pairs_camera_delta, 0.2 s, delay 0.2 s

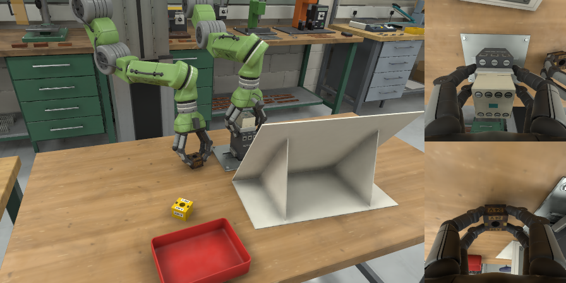R -56 53 915, 12 95 27, 84 -24 48, 33, tips 19 -23 146, 18 25 146, -18 25 146, -18 -24 146. L 102 -36 941, -4 86 51, -95 14 -29, 55, tips 19 34 146, 18 -37 147, -18 -37 147, -18 34 147. Base. Camera 536, 4 -86 -50

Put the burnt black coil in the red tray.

R: position x=+0 y=-11 z=-8 grip=-15 thumb thumb_x=+0 thumb_y=+33 thumb_z=-17 index index_x=+0 index_y=-45 index_z=-25 middle middle_x=+0 middle_y=-46 middle_z=-26 ring ring_x=+0 ring_y=+45 ring_z=-25 | L: position x=+3 y=-40 z=-21 rotation rx=+0.1 ry=+0.0 rz=+0.0 grip=+35 thumb thumb_x=+0 thumb_y=+20 thumb_z=+1 index index_x=+0 index_y=-19 index_z=+0 middle middle_x=+0 middle_y=-19 middle_z=+0 ring ring_x=+0 ring_y=+20 ring_z=+0
